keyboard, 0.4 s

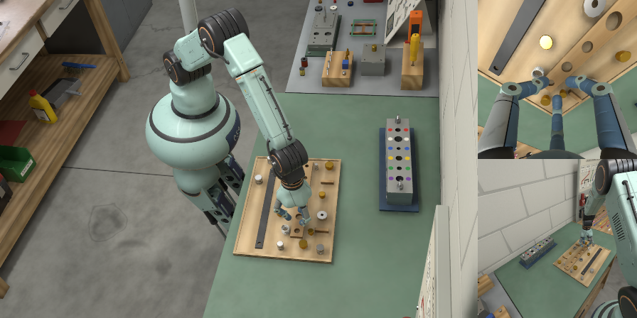R -32 1205 883, 0 100 1, 100 0 2, 32, tips 0 -24 147, 21 12 146, -21 12 147. Base. Camera 1270, -12 72 68, 99 16 0

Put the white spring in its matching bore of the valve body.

> a36 f10 s10 e10
